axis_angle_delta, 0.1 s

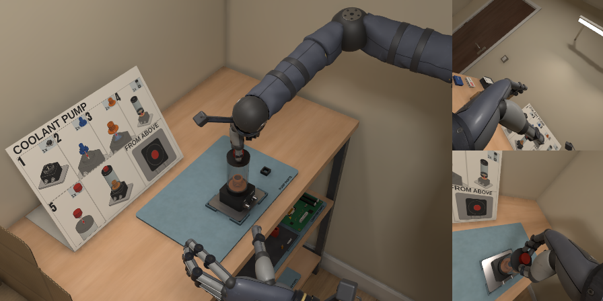R 595 -198 1043, 0 0 -100, 26 -97 0, 27, tips 15 25 124, 24 68 126, 5 67 125, -10 43 56, -22 42 51. L 533 207 1226, 60 -79 12, -77 -61 -19, 96, tips 15 12 123, 21 -106 124, 4 -106 125, -13 -107 122, -28 -104 102. Camera 426 672 1860, 16 -72 -68, -97 -23 0

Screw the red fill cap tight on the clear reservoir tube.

right position: -0.2 0.0 0.0; rotation: 0.00 0.00 1.00 27.5; gripper: 2.9; thumb: 0.0 -0.1 0.0; index: 0.0 0.1 0.0; middle: 0.0 0.0 0.0; ring: 0.0 0.0 0.0; little: 0.0 0.0 0.0
left position: -0.1 -0.1 0.1
